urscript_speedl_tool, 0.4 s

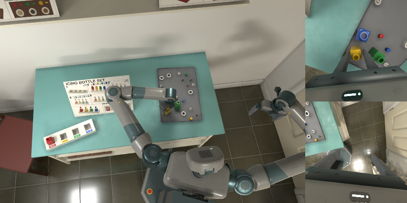R 672 1340 438, 0 100 0, 96 0 -27, 128. L 134 1597 569, 0 100 0, 75 0 66, 52. Base. Camera 1659, 2 93 36, 100 -2 0

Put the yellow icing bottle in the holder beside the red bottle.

speedl(in_tool([0.000, 0.000, 0.000, 0.00, 0.00, 0.00]), a=5) # right
rq_move(0) # right
speedl(in_tool([0.000, -0.001, 0.002, 0.00, 0.00, 0.00]), a=5) # left
rq_move(196) # left
set_base([0.000, 0.000, 0.000])
